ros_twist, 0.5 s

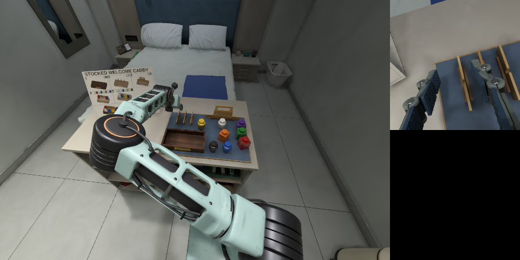R 648 343 897, 61 1 -79, 1 -100 -1, 52. Base. Camera -4 144 1480, 64 8 -76, 12 -99 0

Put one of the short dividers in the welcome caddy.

twist: {linear: {x: -0.009, y: -0.013, z: -0.096}, angular: {x: 0.01, y: 0.02, z: 0.00}}
gripper: {position: 0.024}
cmd_vel: {linear: {x: 0.000, y: 0.000}, angular: {z: 0.000}}
